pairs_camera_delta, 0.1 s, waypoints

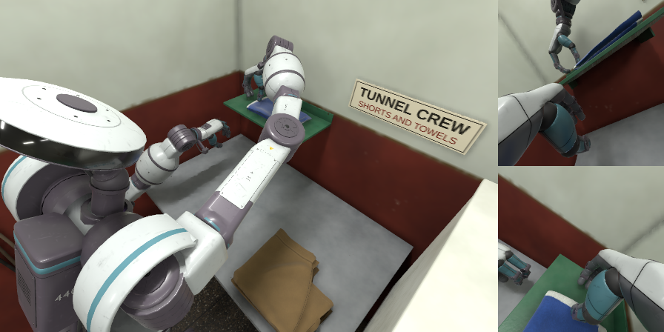R 25 -326 1187, 1 76 66, -67 -48 56, 44, tips 21 26 153, 30 90 155, 6 90 154. L -122 -125 1204, 30 33 90, -48 86 -16, 38, tips 21 -29 154, 30 -87 155, 6 -87 154. Base. Camera 952, 0 -74 -67

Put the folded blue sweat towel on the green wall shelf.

R: position x=-12 y=-11 z=+6 rotation rx=+3.6 ry=-2.4 rz=+2.7 grip=+1 thumb thumb_x=+0 thumb_y=+0 thumb_z=+0 index index_x=+0 index_y=+0 index_z=-1 middle middle_x=+0 middle_y=+0 middle_z=+0 | L: position x=+0 y=+0 z=+0 rotation rx=-0.2 ry=-0.1 rz=+0.1 thumb thumb_x=+1 thumb_y=+1 thumb_z=-1 index index_x=+0 index_y=+0 index_z=+0 middle middle_x=+0 middle_y=+0 middle_z=+0 | base forward=+0 left=+0 turn_left=+0.0
